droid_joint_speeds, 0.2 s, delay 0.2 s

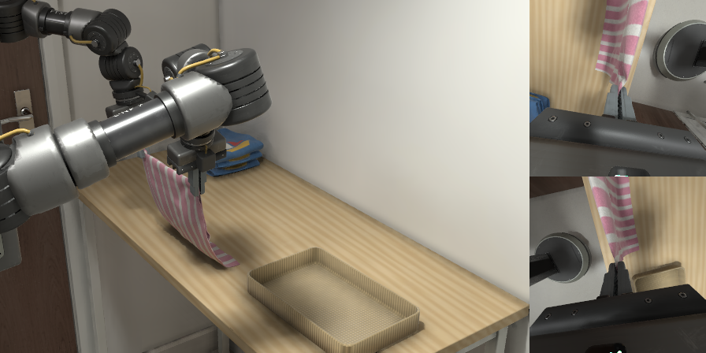R joints 107 21 -104 101 -65 8 89, 556 -93 215, 15 22 -96, 98 -15 11, 3. L joints 107 23 -106 90 -70 14 60, 592 150 215, 10 -15 -98, -98 14 -12, 3. Torso joints 761. Base. Camera -308 -1212 867, 63 66 -41, 73 -69 0

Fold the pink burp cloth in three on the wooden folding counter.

[0.20, 0.05, 0.13, 0.36, -0.10, -0.04, 0.32, 0.95, 0.32, 0.12, -0.10, 0.42, 0.13, 0.05, 0.31, 0.95, -0.004, 0.000, 0.000, 0.00]
